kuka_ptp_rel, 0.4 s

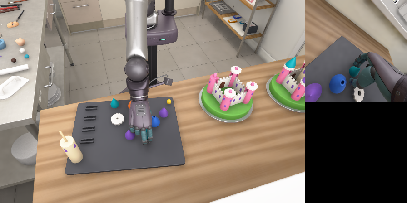R joints 7 47 2 78 9 19 -14, 717 -41 24, 0 0 -100, 100 0 0, 46, tips 15 16 124, 24 78 126, 6 77 125, -10 40 66, -21 39 59. Torso joints 658. Camera 1131 -51 678, -65 5 -76, 9 100 -1

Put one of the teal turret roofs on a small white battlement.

PTP_REL {A1 -0.08, A2 0.08, A3 -0.06, A4 -0.10, A5 0.00, A6 0.03, A7 0.06}
GRIP(37.4)
SET_thumb({thumb_x -0.3, thumb_y 5.4, thumb_z 0.1})
SET_index({index_x 0.0, index_y -3.8, index_z -0.8})
SET_middle({middle_x 0.0, middle_y -4.7, middle_z -0.1})
